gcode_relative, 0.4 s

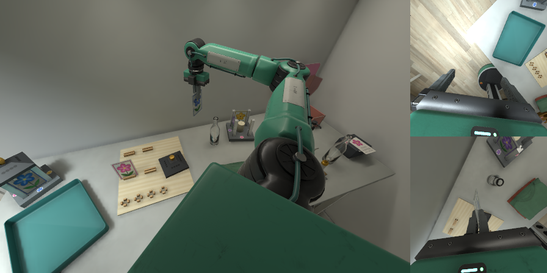R 503 -616 333, 0 1 -100, -100 -5 0, 3. L 590 383 463, 0 0 -100, 0 -100 0, 110. Base. Head -57 44. Camera 99 -70 719, 39 -60 -70, -84 -55 0

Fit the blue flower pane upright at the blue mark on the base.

T1 G91 G1 X-64.2 Y-73.1 Z10.5 A-0.4 B0.0 C8.3 S0.3
T2 G91 G1 X0.1 Y-0.3 Z0.0
